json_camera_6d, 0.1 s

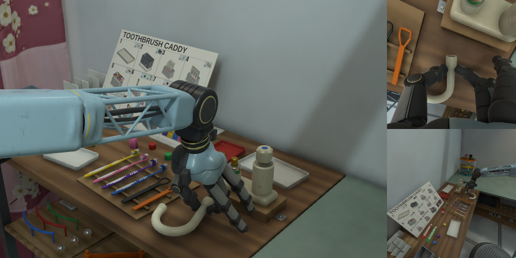R 23 173 1111, 10 80 59, 90 17 -39, 12, tips 0 -20 175, 30 100 174, 0 16 177, -30 105 172. Camera 683, 0 -90 -44
{"arm": {"position": [0.023, 0.173, 1.111], "rotation": [0.416, -0.575, 0.704, 0.904, 0.174, -0.391], "gripper": 0.012, "thumb": [0.000, -0.020, 0.175], "index": [0.030, 0.100, 0.174], "middle": [0.000, 0.016, 0.177], "ring": [-0.030, 0.105, 0.172]}}

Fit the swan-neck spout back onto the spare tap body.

{"arm": {"position": [-0.005, 0.134, 1.114], "rotation": [0.332, -0.490, 0.806, 0.942, 0.128, -0.310], "gripper": 0.000, "thumb": [0.000, -0.003, 0.168], "index": [0.030, 0.093, 0.177], "middle": [0.000, -0.009, 0.165], "ring": [-0.030, 0.107, 0.171]}}
